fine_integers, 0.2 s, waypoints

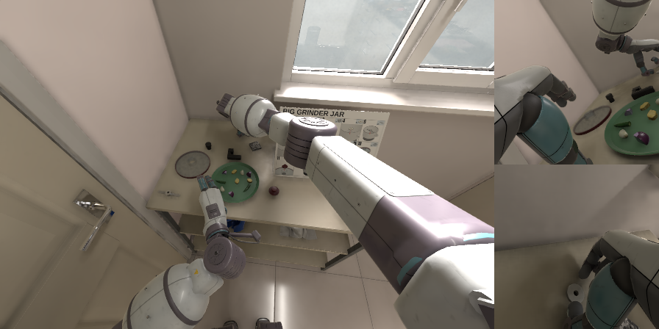R 912 -70 829, -1 -1 -100, 46 -89 0, 25, tips 24 26 133, 25 90 135, 8 54 93. L 476 98 919, 60 22 -77, -72 -26 -64, 119, tips 21 14 152, 30 -130 154, 6 -130 154. Base. Camera 142 -5 1511, 63 -5 -78, -7 -100 0
91171,-6994,82897,30452,7402,-164,2544,2404,2634,13278,2504,9002,13535,835,5435,9285,47587,9773,91876,-20616,14530,-5251,11900,2144,1356,15193,2990,-12966,15357,579,-13017,15447,0,0,0

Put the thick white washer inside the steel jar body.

91273,-7102,82397,30431,7415,-86,2522,2409,2628,13270,2504,9016,13541,760,5433,9301,47562,9750,91889,-20612,14532,-5258,11900,2136,1347,15195,2996,-12956,15361,581,-13006,15449,1,9,1
